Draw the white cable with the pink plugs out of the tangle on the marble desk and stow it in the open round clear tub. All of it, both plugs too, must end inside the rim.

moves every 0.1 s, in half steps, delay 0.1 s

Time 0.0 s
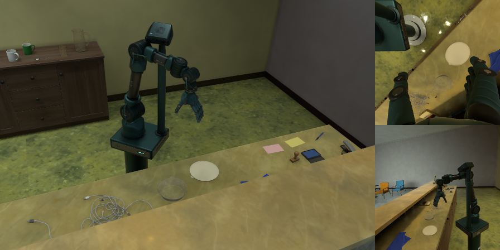C535 R517762658500600500593500464126t500424645i535574647m512574647r488574647l465574647

hold
Ri500503499l500503499
Ri500511495l500511495
Ri500517491l500517491
Ri500521487l500521487
Ri500517489l500517489
Ri500512492l500512492
Ri500508494l500508494
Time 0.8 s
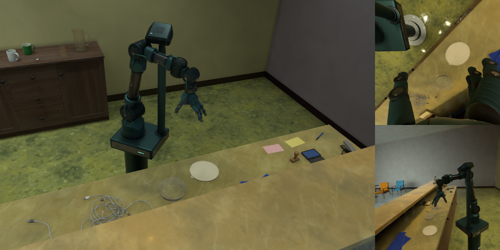C535 R517762658500600500593500464126t500424644i535597634m512574647r488574647l465597634

hold
hold
R495500496500502500500t500504500m500496500r500496500
R487500489500508500500t500507500m500493500r500493500
R469500474500516500500t500510500m500490500r500490500
R450500457500524500500t500511500m500490500r500490500
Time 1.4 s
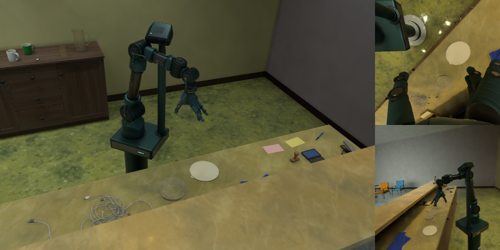C535 R515762656500600500592500460121t500429645i535602629m512568647r488568647l465602629

R432500442500534500500t500510499m500490499r500490499
R420500433500542500500t500508499m500489499r500489499
R413504428500544500500t500506500m500489500r500489500
R414510425498544501500t500506499m500489500r500489500
R414516422498546501500t500507500m500489498r500489498
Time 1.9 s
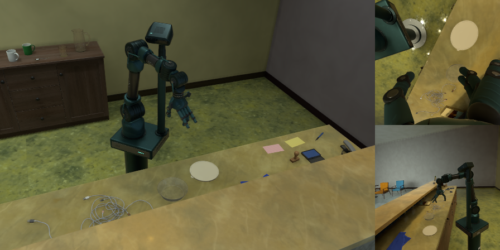C535 R494763639501600500572500430092t500441645i535602629m512550647r488550647l465602629

R417524423498546501500t500508499m500489493r500489493
R419532422499546503500t500509500m500489489r500489489
R424538423499546503500t500510499m500489486r500489486
R424544423500546500500t500511496m500490490r500490490
R425546425498544501500t500511493m500490495r500490495
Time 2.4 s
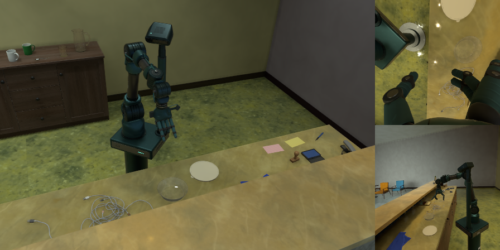C535 R476770621500600501542500409065t500450644i535602629m512533634r488533634l465602629

R424548423498544501500t500511490m500490499r500490499
R429546423498544501500t500510487m500489499r500489499
R426546422498546501500t500510489m500489500r500489500
R427546424498544501500t500509493m500495500r500495500
R426548422498544501500t500508497m500495500r500495500
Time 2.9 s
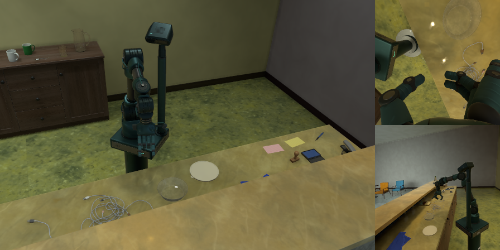C535 R457782601500600500503500400033t500467630i535602629m512518631r488518631l465602629

R427548424500544500500t500507500
R426548422500546500500t500507501
R427546424498546501500t500507500
R427546424498544501500t500507500m500499500r500499500
R428546426498544501500t500506500
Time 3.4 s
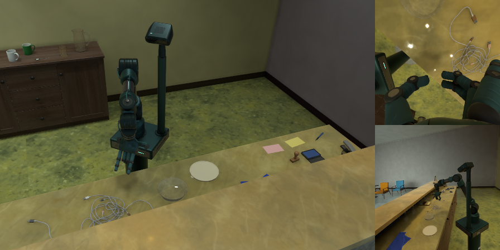C535 R438794582500600500464500407021t500476629i535602629m512515631r488515631l465602629

R424548423498544501500t500506500
R427546424498544501500t500502499m500499500r500499500
R427548424500544500500t500505497i500498502m500496498r500496498l500498502
R428550426500546500500t500503499i500500499m500501500r500501500l500500499
R426554427498546501500t500504498i500499501m500498499r500498499l500499501
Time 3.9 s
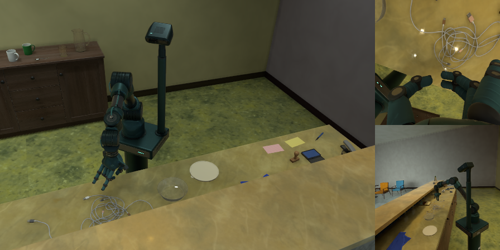C535 R420806562500600501431501427013t500481628i535602630m512513630r488513630l465602630

R427556429498546501500t500501501i500502498m500502501r500502501l500502498
R431560431498544501500
R432566433498544501500
R439564441498542501500
R443558448500538500500
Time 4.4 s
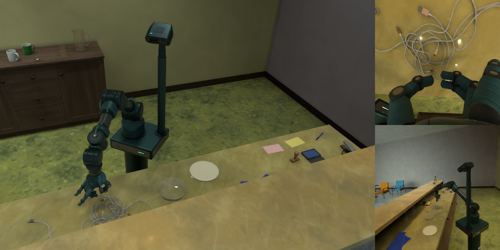C535 R402821545500600500408500460013t500483628i535601631m512514630r488514630l465601631

R456544458500528500500
R472530475498518501500
R488516486498510501500
R494506494
hold
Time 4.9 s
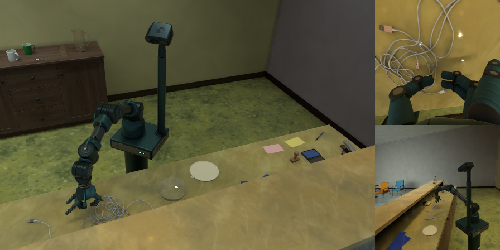C535 R394830537500600500402500478013t500483629i535601631m512514631r488514631l465601631

R500498500
hold
hold
R500508500500502500500t500501500
R498518501500504500500
R498536504500510500500
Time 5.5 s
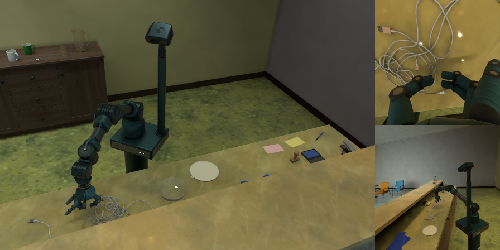C535 R394832537500600500402500479013t500483629i535601631m512514631r488514631l465601631

R499548505500514500500
R499560505500514500500
R498560504500512500500
R498552504500508500500
R500538500
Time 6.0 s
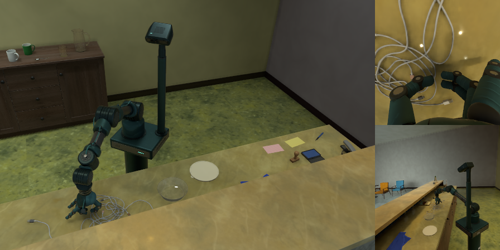C535 R393844538500600500401500489013t500484628i535601631m512514631r488514631l465601631

R500526500
R500518500
hold
R500508500
hold
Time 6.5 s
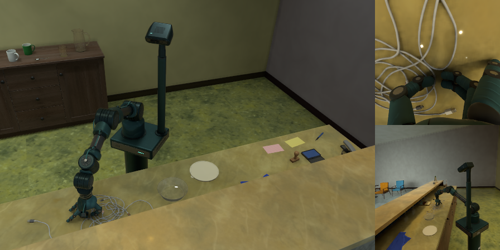C535 R393848538500600500401500490012t500484627i535601631m512514631r488514631l465601631

hold
Ri500502498m500498500r500498500l500502498
R498506501t500503501m500495500r500495500
hold
Rt500499501m500495500r500495500
Rt500498501i500502498m500495500r500495500l500502498
Rm500495500r500495500
Rm500495500r500495500
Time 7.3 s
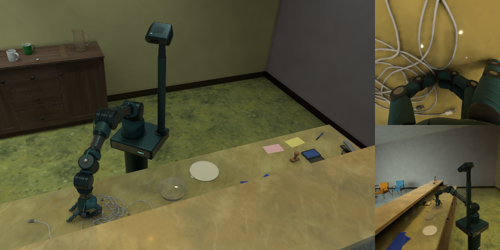C535 R393848538500600500401500490005t500485627i535600631m512508631r488508631l465601631

Rm500495500r500495500
Rm500495500r500495500
Rt500501501i500502498m500499499r500499499l500502498
Rt500505499i500500499m500497498r500497498l500500499
Rt500509497i500497502m500495496r500495496l500497502
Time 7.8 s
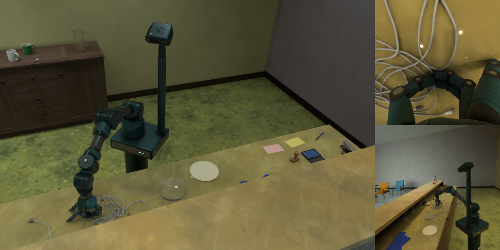C535 R393848538500600500401500490000t500485627i535600631m512502630r488502630l465600631

Rt500510496i500494505m500494496r500494496l500494505
Ri500493505l500493506
Rt500508497i500493505m500494497r500494497l500493506
Ri500493505l500492506
R503502501i500493505
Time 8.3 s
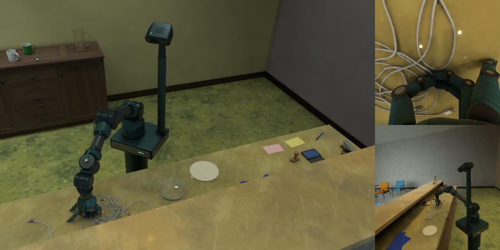C535 R393848538499600499401498490000t500488627i535596635m512501629r488501629l465597634

R504494502t500508496m500493496r500493496l500493505
R504480502
R503464501t500509496
R500458500
R499462498t500509495
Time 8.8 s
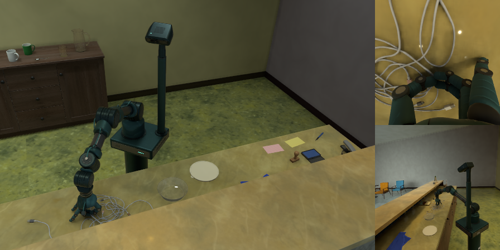C535 R393842538499600500401499490000t500489628i535585642m512501630r488501630l465587642

R500478500m500492495r500492495
hold
hold
R500500500
hold
R500498500
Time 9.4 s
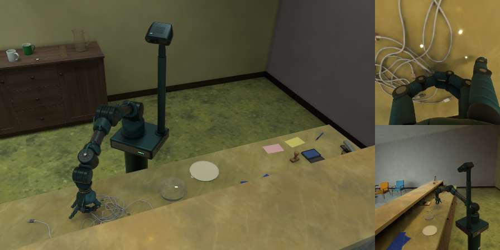C535 R393839538500600500401500490000t500489628i535585642m512501630r488501631l465586642

R503490501
R508476502
R516454504500498500500
R521434504500496500500
R525420507500496500500
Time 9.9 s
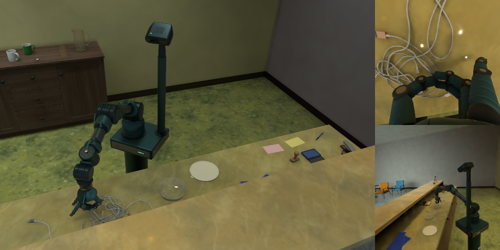C535 R396830539500600500401500489000t500489628i535585642m512501630r488501631l465586642

R527416507500496500500
R527412507500494500500
R527412507500492500500
R525412507500492500500
R525410507498490501500
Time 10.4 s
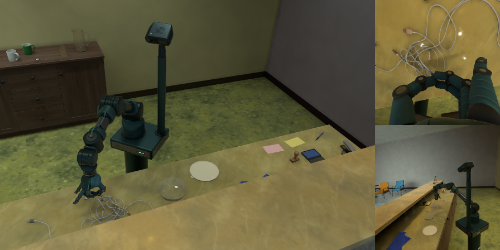C535 R403808541500600499401500483000t500489628i535585642m512501630r488501631l465586642

R523408508496488500500
R525406507496484500500
R523408508496484500500
R525408507494484501500
R520406507490484503500
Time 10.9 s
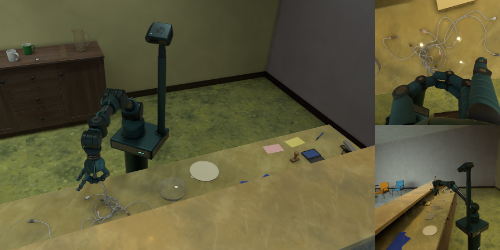C535 R408785543499600495404498471000t500489628i535585642m512501630r488501631l465586642

R520408507490482503500
R519408505488482502500
R517408506488480502500
R516406507486480503500
R516406507484478504500
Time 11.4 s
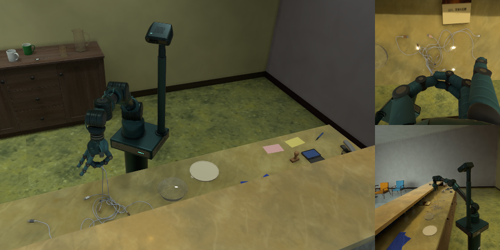C535 R413761544499599484410492456000t500489628i535585643m512501630r488501631l465586642

R516404507481478506500
R512406505479478507500
R509406504477480508500
R506406503475480509500
R505406504474480510500
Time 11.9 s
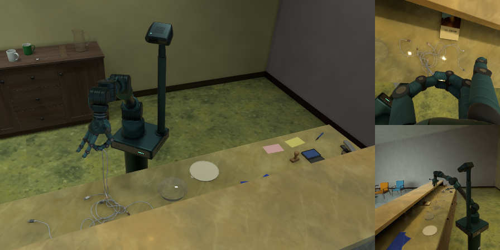C535 R416737545498594465421477443000t500489628i535585643m512501630r488501631l465587642

R502406503472480511500
R501404502470480512500
R501406502470482512500
R501406502470484512500
R500406504468486513500
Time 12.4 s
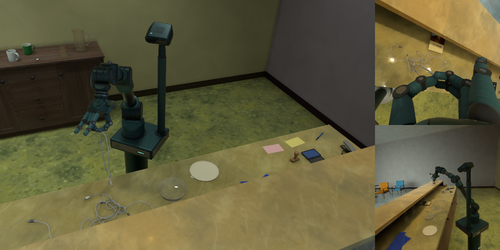C535 R416713545496582442435454440000t500489628i535585643m512501630r488501631l465587642

R499406503467488512500
R500406504466490510500
R501408502467492507500
R502408503467494507500
R498410501467496507500
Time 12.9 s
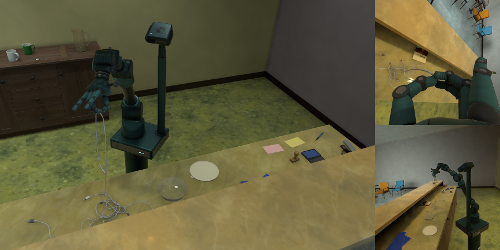C535 R416689546495562422444433451000t500489628i535585643m512501630r488501631l465587642

R499410503465496506500
R499412503465498506500
R501414502465498504500
R502416499465498504500
R498416501464500502500
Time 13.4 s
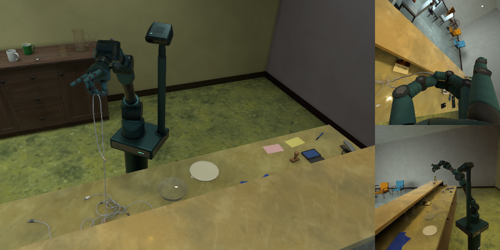C535 R416666546495536407448419472000t500489628i535585643m512501630r488501631l465587641

R501418502464500502500
R501416502464500502500
R500420500467500503500
R500426500469500502500
R500446500476500502500
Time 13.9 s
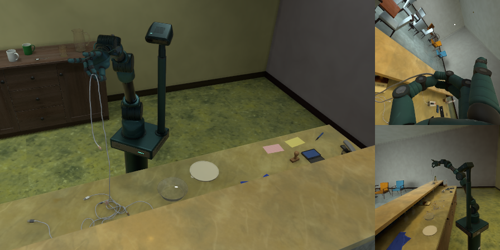C535 R416645546495507400450414496000t500489628i535585643m512501630r488501631l465587641

R499466498484500500500
R500482500
hold
R500500500498500501500
hold
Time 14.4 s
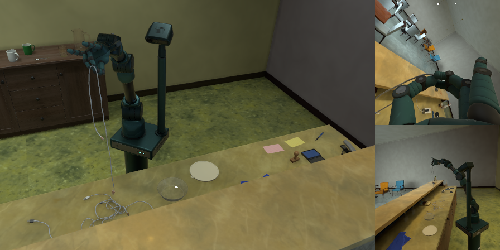C535 R416640546495500400450413503000t500489628i535585643m512501630r488501631l465587641

R500500500
hold
hold
hold
hold
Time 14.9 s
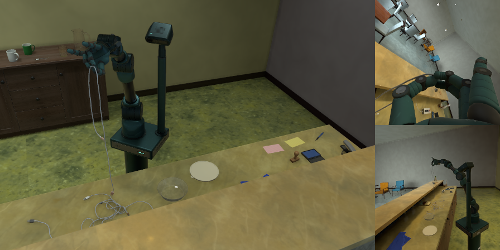C535 R416640546495500400450413503000t500489628i535585643m512501630r488501631l465587641

hold
hold
hold
hold
hold
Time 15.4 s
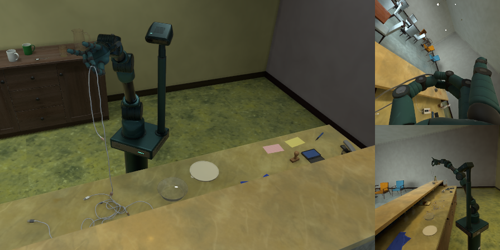C535 R416640546495500400450413503000t500489628i535585643m512501630r488501631l465587641

hold
hold
hold
hold
hold
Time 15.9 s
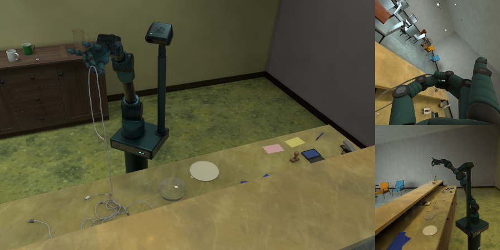C535 R416640546495500400450413503000t500489628i535585643m512501630r488501631l465587641

hold
hold
hold
hold
hold
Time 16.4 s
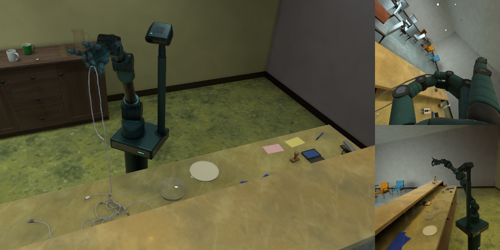C535 R416640546495500400450413503000t500489628i535585643m512501630r488501631l465587641

hold
hold
hold
hold
hold
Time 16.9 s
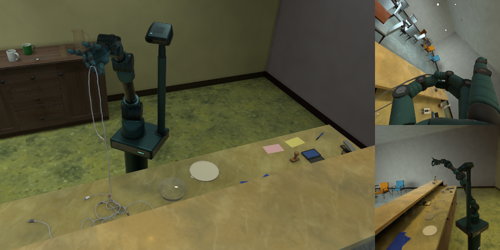C535 R416640546495500400450413503000t500489628i535585643m512501630r488501631l465587641

R503500501
R505500501502498499500
R510500506504496500500
R514500508504494500500
R523500512504492500500
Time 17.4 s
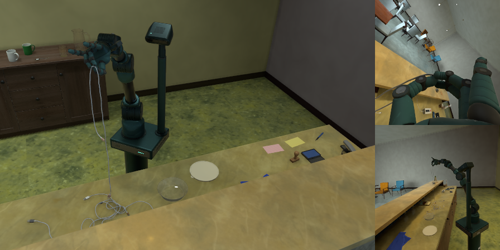C535 R418640547497502400450413500000t500489628i535585643m512501630r488501631l465587641

R529500514507490501500
R535500517509486500500
R539500519509484500500
R547500522511484499500
R553500525512482500500
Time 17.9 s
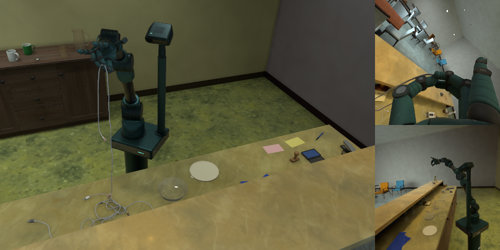C535 R428640551508509401450414488000t500489628i535585643m512501630r488501631l465587641

R560500528512482500500
R563502531509482500500
R573502535508480498500
R579500538508480498500
R585500539506480499500
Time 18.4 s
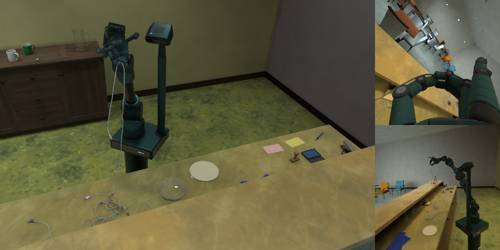C535 R445641559524517404453416474000t500489628i535585643m512500630r488501631l465587641

R591502543506480499500
R593502546505480497500
R593504542505480497500
R588502542503484498500
R584502538502486499500
